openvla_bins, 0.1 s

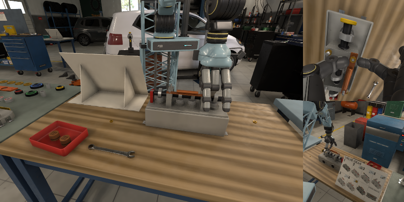R 202 -31 547, 0 87 48, -3 48 -87, 15, tips 0 -21 158, 30 110 168, 0 18 161, -30 111 168. Base. Camera 394, 0 -88 -47

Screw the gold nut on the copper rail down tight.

128 128 128 128 97 112 23 128 129 128 128 130 127 128 128 128 128 130 126 128 128 128
